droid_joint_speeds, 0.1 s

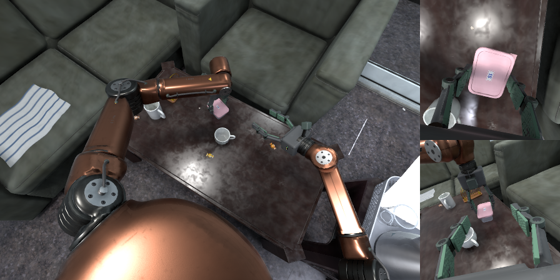R joints 57 40 -44 84 -69 36 -64, 719 69 640, 25 91 -34, 97 -26 0, 89. L joints 66 56 -52 90 70 -85 119, 735 309 495, 0 -1 -100, 97 -26 1, 75. Torso joints 110. Camera 286 33 1367, 29 21 -93, 59 -81 0

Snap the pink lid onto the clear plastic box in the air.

[0.00, 0.00, 0.00, 0.00, 0.00, 0.00, 0.00, 0.36, 0.00, 0.00, 0.00, -0.01, 0.01, 0.01, -0.01, 0.57, 0.001]
